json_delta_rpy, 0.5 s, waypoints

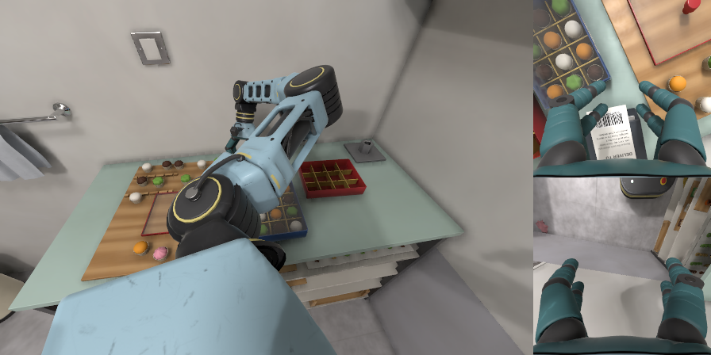R 484 -204 244, 0 0 -100, 0 100 0, 112, tips 19 -66 131, 19 66 131, -19 66 131, -19 -66 131. L 189 612 120, -23 -30 -93, -78 62 -1, 42, tips 19 30 131, 19 -29 131, -19 -29 131, -19 29 131. Base. Head 70 44. Camera 82 78 559, 25 67 -70, 94 -35 0

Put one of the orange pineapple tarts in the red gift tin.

{"right": {"position": {"x": -0.2, "y": 0.3, "z": 0.1}}, "left": {"position": {"x": -127.0, "y": 55.6, "z": -16.6}, "rotation": {"roll": -8.3, "pitch": 7.2, "yaw": -12.3}, "grip": 0.39, "thumb": {"thumb_x": 0.0, "thumb_y": 0.8, "thumb_z": 0.0}, "index": {"index_x": 0.0, "index_y": -0.7, "index_z": 0.1}, "middle": {"middle_x": 0.0, "middle_y": -0.1, "middle_z": -0.1}, "ring": {"ring_x": 0.0, "ring_y": 0.3, "ring_z": 0.1}}, "head": {"pan": -0.1, "tilt": 0.0}}
